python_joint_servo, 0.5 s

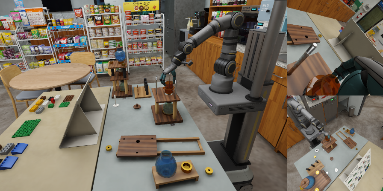R joints -21 -10 -10 128 -2 24 0, 436 79 222, 0 -1 -100, 98 20 0, 44, tips 13 6 105, 18 63 105, 3 63 105. Torso joints 505. Base. Camera 650 969 615, -6 -89 -46, -99 10 -5
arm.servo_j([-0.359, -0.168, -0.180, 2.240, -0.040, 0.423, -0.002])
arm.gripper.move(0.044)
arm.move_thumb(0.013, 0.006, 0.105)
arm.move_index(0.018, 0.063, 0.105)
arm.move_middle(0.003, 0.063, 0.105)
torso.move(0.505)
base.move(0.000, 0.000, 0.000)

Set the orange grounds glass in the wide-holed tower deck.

arm.servo_j([-0.360, -0.144, -0.183, 2.266, -0.032, 0.374, -0.008])
arm.gripper.move(0.029)
arm.move_thumb(0.013, 0.019, 0.104)
arm.move_index(0.018, 0.056, 0.104)
arm.move_middle(0.003, 0.058, 0.104)
